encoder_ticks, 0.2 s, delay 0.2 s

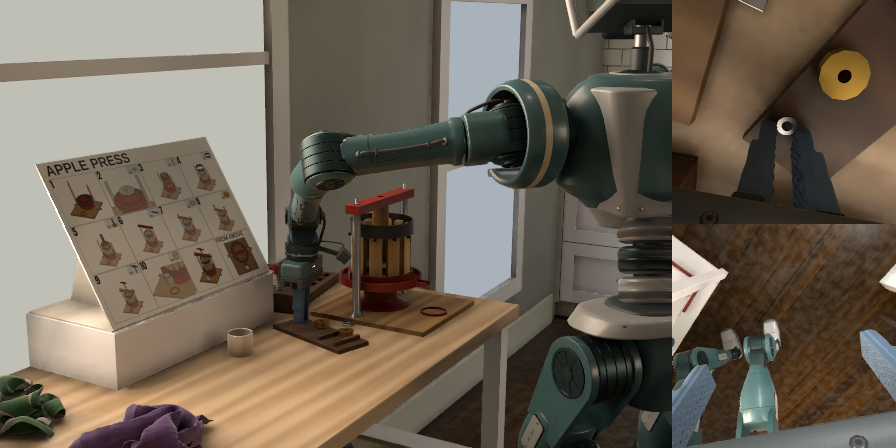R joints 130 68 -122 122 -76 86 -131, 370 -295 275, 1 1 -100, 0 -100 -1, 110. L joints 69 73 -98 84 -96 60 -117, 416 488 21, 2 2 -100, -77 64 0, 13. Torso joints 424. Base. Camera -1296 1006 601, 92 -32 -21, -33 -94 0
3522,2823,655,3432,1186,3031,559,110,2829,2877,931,3001,961,2730,720,13,424,0,0,2048

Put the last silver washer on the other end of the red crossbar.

3522,2822,655,3432,1187,3031,559,110,2898,2930,978,3076,963,2845,729,11,424,0,0,2048
